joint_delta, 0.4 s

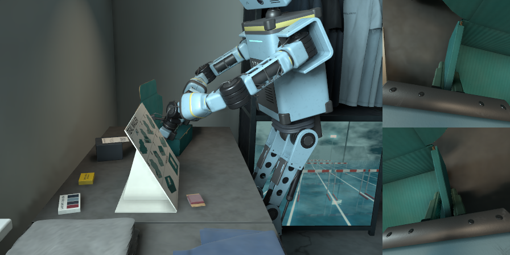R joints 68 31 -89 96 30 -77 100, 485 -165 33, 42 -16 -89, -40 -91 -3, 22. L joints 73 16 -88 65 49 -50 38, 585 58 25, 40 -19 -90, -39 -92 2, 9. Torso joints 492. Base. Camera 703 1601 540, -17 -95 -26, -99 17 1

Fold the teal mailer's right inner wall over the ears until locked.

R504506501507504493496489 L496500497495490504505495 B500500500
